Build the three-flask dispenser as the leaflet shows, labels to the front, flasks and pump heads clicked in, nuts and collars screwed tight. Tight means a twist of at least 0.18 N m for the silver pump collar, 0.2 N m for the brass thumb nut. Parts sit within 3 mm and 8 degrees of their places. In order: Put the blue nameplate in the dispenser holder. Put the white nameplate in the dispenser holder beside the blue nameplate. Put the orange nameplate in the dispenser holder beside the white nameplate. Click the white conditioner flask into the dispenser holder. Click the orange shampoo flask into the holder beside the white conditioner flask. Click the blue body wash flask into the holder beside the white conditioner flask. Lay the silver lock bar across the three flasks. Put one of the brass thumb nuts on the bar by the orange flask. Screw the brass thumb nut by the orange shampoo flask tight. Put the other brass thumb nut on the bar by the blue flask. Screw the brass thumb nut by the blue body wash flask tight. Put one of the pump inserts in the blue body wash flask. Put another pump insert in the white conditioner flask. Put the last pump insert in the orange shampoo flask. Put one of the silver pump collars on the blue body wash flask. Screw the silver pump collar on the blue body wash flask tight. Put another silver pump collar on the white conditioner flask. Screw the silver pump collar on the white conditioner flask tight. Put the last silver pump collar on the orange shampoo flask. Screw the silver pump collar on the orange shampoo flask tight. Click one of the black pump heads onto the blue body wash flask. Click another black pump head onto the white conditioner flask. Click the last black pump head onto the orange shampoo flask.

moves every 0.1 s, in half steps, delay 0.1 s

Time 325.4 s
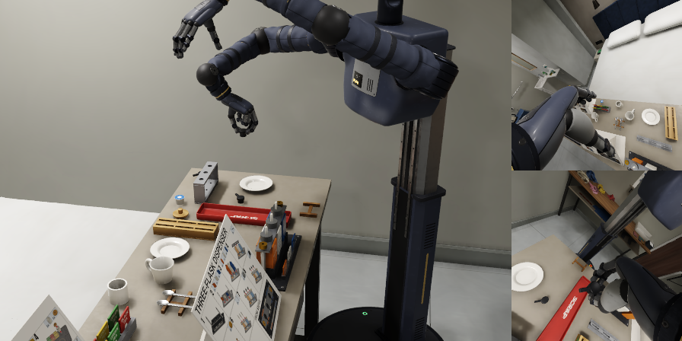C526 R488716764500600501599500484019t513530624i524564625m506565624r490543556l478542551e505657827 L461623689500600500590500545096t515512623i521394624m504394625r487393622l472396602e545600653

R534534426499584502500
R534534426497584500500
R533534423497584500500
R532534425499584502500e511498512
R530532431499578502500e506504505
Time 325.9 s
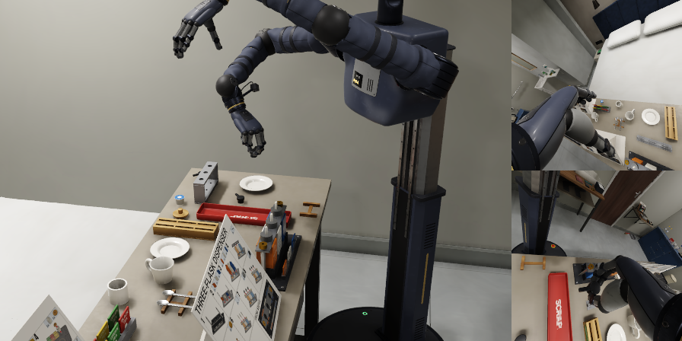C526 R496726744500600501559501419019t514530624i524565625m506565624r490543556l478542551e509660831 L461623689500600500590500545096t515512623i521394624m504394625r487393622l472396602e545600653

R529528435499572502500
R529526438499568502500
R530524439497564503500e511558483
R529524438497564503500e526594475
R529528435499570502500e538620459
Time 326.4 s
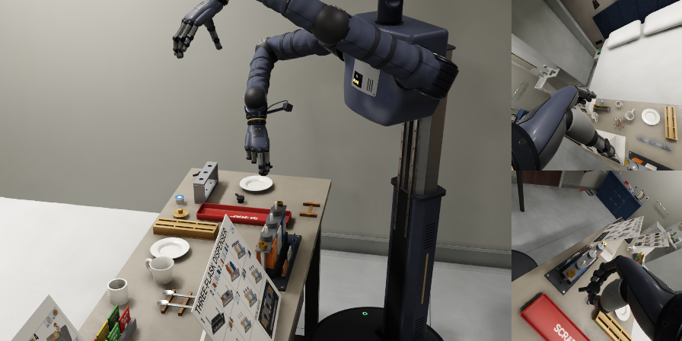C526 R504733727501600501498501400019t514530624i524565625m506565624r490543556l478542551e510667829 L461623689500600500590500545096t515512623i521394624m504394625r487393622l472396602e545600653

R530532431499578502500e546634437
R528530430499578504500
R526526433499572504500
R521520447500558503500
R516514466500542503500
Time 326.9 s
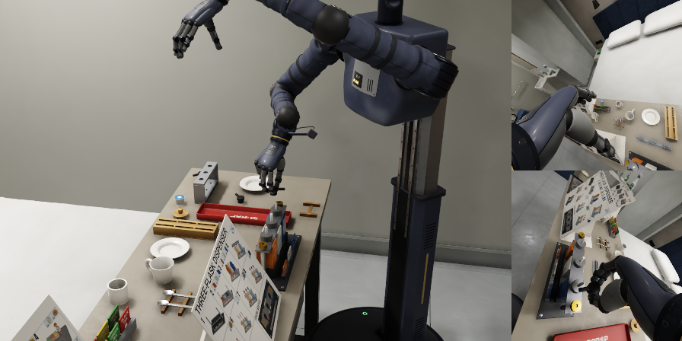C526 R512741709501600500436501423019t514530624i524565625m506565624r490543556l478542551e523700811 L461623689500600500590500545096t515512623i521394624m504394625r487393622l472396602e545600653

R510506482500522503500
R502502494
hold
R500500500
hold
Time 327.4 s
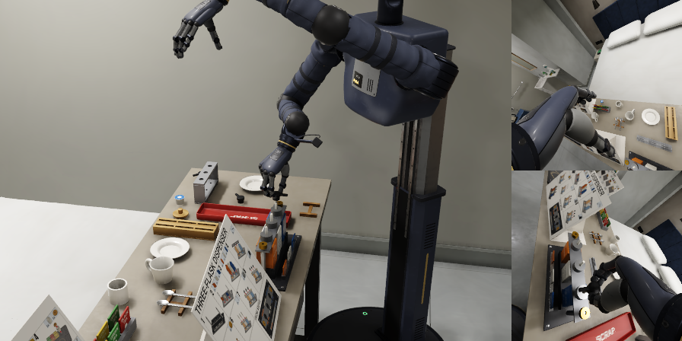C526 R513743706500600500426500433019t514530624i524565625m506565624r490543556l478542551e528708803 L461623689500600500590500545096t515512623i521394624m504394625r487393622l472396602e545600653

R501502498
R500504500
R500506500
R499508502
R500512500
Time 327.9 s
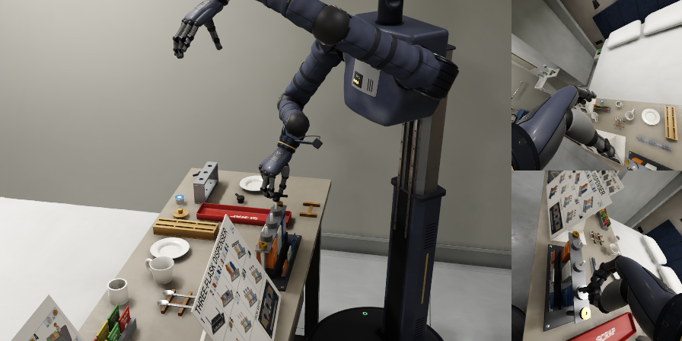C526 R513744706500600500426500433019t514530624i524565625m506565624r490543556l478542551e529708803 L461623689500600500590500545096t515512623i521394624m504394625r487393622l472396602e545600653

R500512500
R501512498
R500512500
R502514501
R502516501501502498500
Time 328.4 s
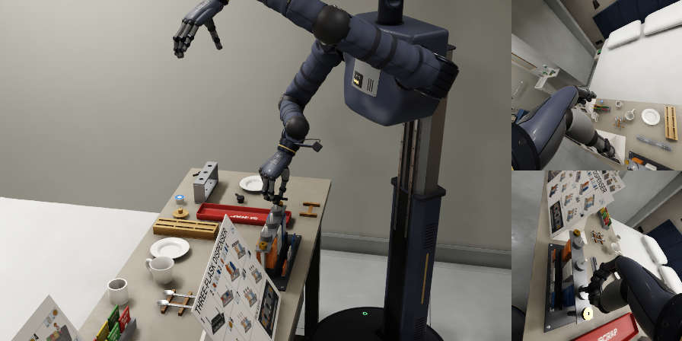C526 R513746706500600500426500433019t514530624i524564625m506564624r490543556l478542551e529708803 L461623689500600500590500545096t515512623i521394624m504394625r487393622l472396602e545600653

R500518500
R499520502501500498500
R500522503
R502524501m500494498
R502518501
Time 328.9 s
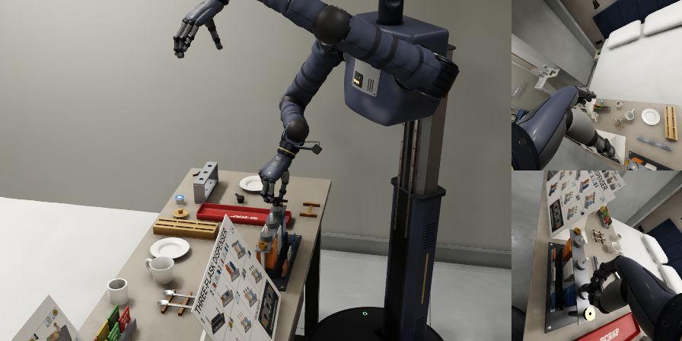C526 R513748706500600499426500433019t514529624i524564625m506564623r490543556l478542551e530709803 L461623689500600500590500545096t515512623i521394624m504394625r487393622l472396602e545600653

Rt503519495i499492498
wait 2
R502510501
R502504501
R500500500
R500496500
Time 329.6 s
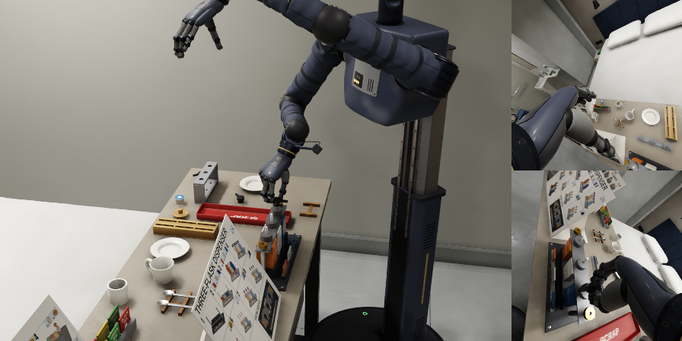C526 R513748706500600500426500433019t514530624i524564625m506564624r490543556l478542551e530709803 L461623689500600500590500545096t515512623i521394624m504394625r487393622l472396602e545600653

R500496500
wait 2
Rt501509498i499495499m500496499
R500500500t500499500i500499500m500499500
R500502500t500499500i500501500m500501500
Rt500498500i500503500m500503500
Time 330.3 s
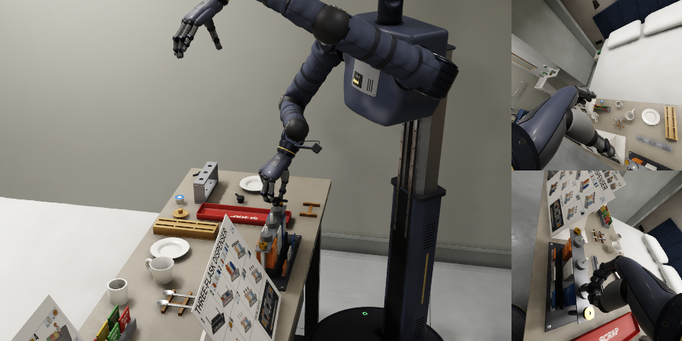C526 R513748706500600500426500433022t514528624i524566626m506566625r490543556l478542551e530709803 L461623689500600500590500545096t515512623i521394624m504394625r487393622l472396602e545600653

Rt500497500i500504500m500504500
Rt500491500i500508500m500509500r500499502l500499501
Rt501492500m500506500r500498506l500498505
Rr500499504l500499504
Ri499501500m500501501r500499503l501498504
Rr500499505l501499504
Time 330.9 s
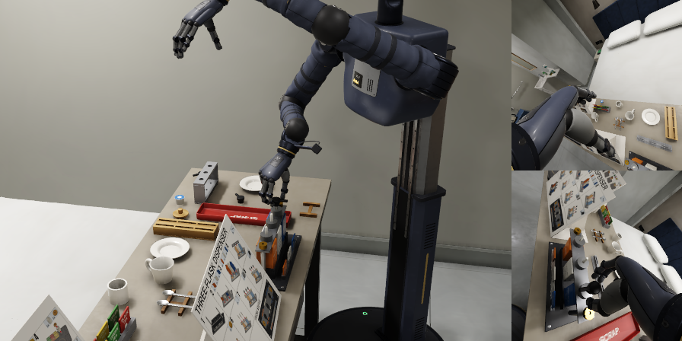C526 R513748706501600500426501433039t515520624i524574625m506574625r490541560l478540554e530709803 L461623689500600500590500545096t515512623i521394624m504394625r487393622l472396602e545600653

R500496500l501499504
R500478500r500500504l500501503e488494498
R499460504l500500502e482490500
R492454522
R484460541500494500500t500499500i500501500m500501500
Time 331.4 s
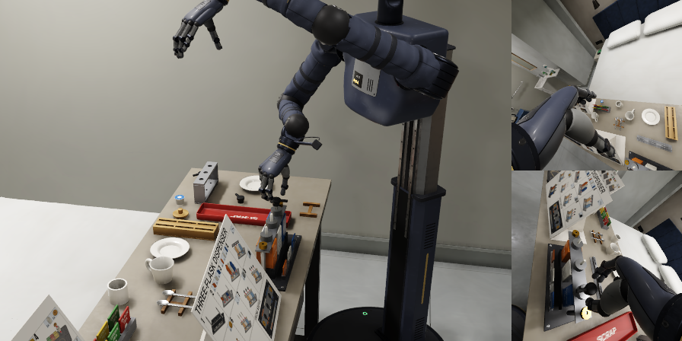C526 R513743706500600500426500433039t515519624i523574625m506574626r490540565l478539559e528707803 L461623689500600500590500545096t515512623i521394624m504394625r487393622l472396602e545600653

R481482544500466500500
R482510543500434500500
R478536560501418498500
R468550578500416497500e456376580
R467546577498430499500e462392554
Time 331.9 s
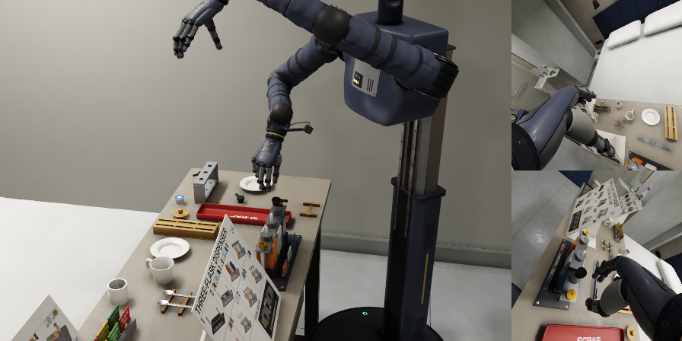C526 R508742719500600501459501409041t515519624i523575626m506575626r490540566l478539560e519689821 L461623689500600500590500545096t515512623i521394624m504394625r487393622l472396602e545600653

R469536565497444500500
R475534557498448499500
R476534556500450500500
R476534556500450500500
R476534556500448497500
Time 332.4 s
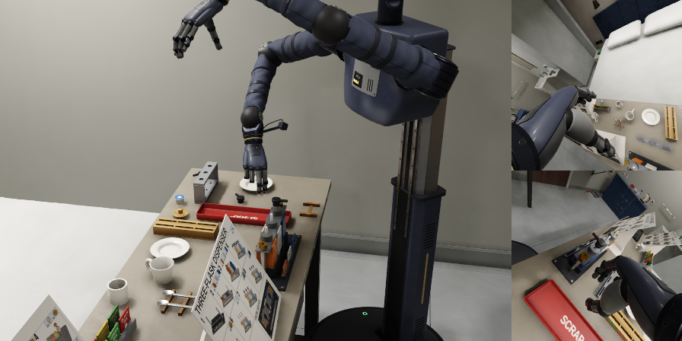C526 R500753737499600501514501401041t515519624i523575626m506575626r490540566l478539560e512670829 L461623689500600500590500545096t515512623i521394624m504394625r487393622l472396602e545600653

R474536559498442499500
R471544572500430500500
R467552582500420500500
R465554588500414500500
R464554590500414500500
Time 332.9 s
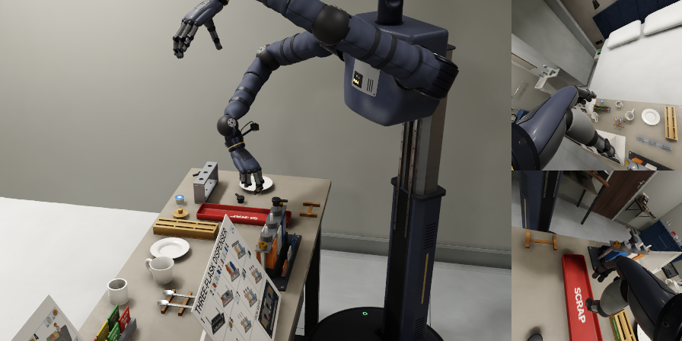C526 R492764755500600500568500426041t515519624i523575626m506575626r490540566l478539560e510674825 L461623689500600500590500545096t515512623i521394624m504394625r487393622l472396602e545600653

R465552585500420500500
R469546574502430501500
R478534554503448500500
R486522535503466500500
R494510516502482501500
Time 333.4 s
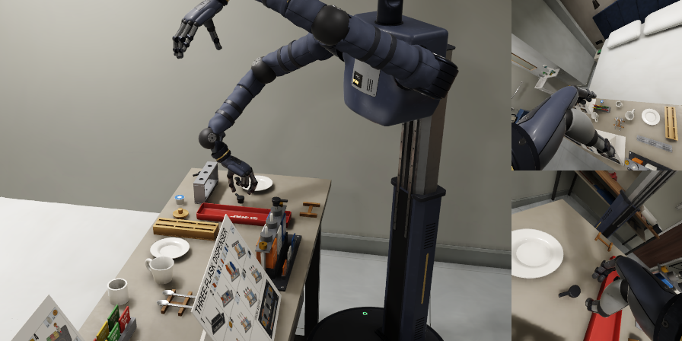C526 R484776776501600499599499484041t515519624i523575626m506575626r490540566l478539560e506681815 L461623689500600500590500545096t515512623i521394624m504394625r487393622l472396602e545600653

hold
R500500500
R499500502502500501500
R500504503
R499512507
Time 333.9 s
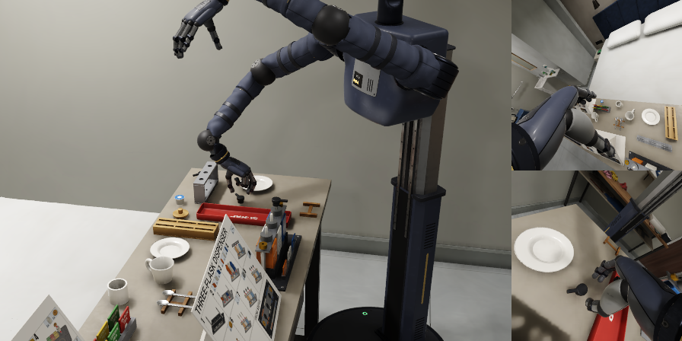C526 R483778778500600499600500492041t515519624i523575626m506575626r490540566l478539560e506681813 L461623689500600500590500545096t515512623i521394624m504394625r487393622l472396602e545600653

R500522513
R500530513502500501500
R501532511t500506500i500494500m500494500
R499528507t500512500i500488500m500488500e497510482
R500522503t500512500i500488500m500488500
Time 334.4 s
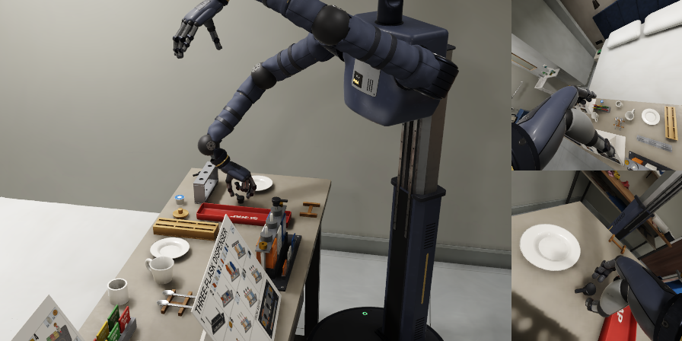C526 R483784781500600500600500492039t515519624i523574626m506574626r490540566l478539560e506684811 L461623689500600500590500545096t515512623i521394624m504394625r487393622l472396602e545600653

Rt500502499i500498499m500498499
Rt501508498i500497499m500497498r500500499l500501498
Rt502516496i499494498m500494497r500500497l501500497
Rt502519495i499490498m500491497l501501497
Rt501516495i499491497m500491497r500500497l501501497
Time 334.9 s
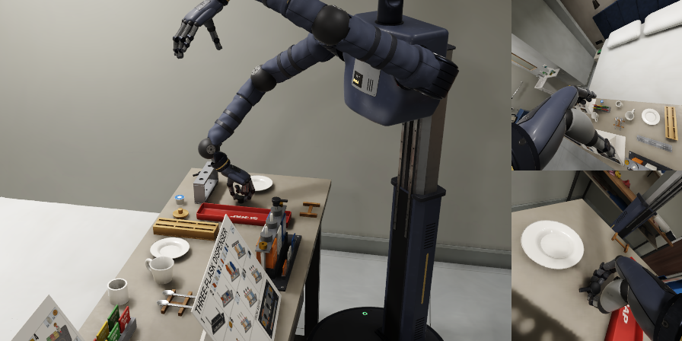C526 R483787781499600501600501492021t515529624i524565625m506566625r490540565l478539558e506685809 L461623689500600500590500545096t515512623i521394624m504394625r487393622l472396602e545600653

Rt501517495i498489497m500490497r500500497
Rl500500498
Ri498490497r500500497l500500498
R500496500
R500478500t502518494r500501497l500501498
